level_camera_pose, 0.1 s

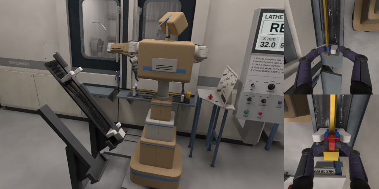R 487 743 1864, 9 100 -2, 22 0 97, 9, tips 0 -12 144, 0 14 145. L -18 631 1883, 23 94 26, -19 31 -93, 39, tips 0 28 146, 0 -27 147. Base. Camera 1525, 2 40 92, 100 -4 0
R622686716509600498522500597009t500500500i500500500 L496658721523594526481531407039t500500500i500500500 B500500500

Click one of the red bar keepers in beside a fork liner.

R622685716510600498522499597000t500523488i500467481
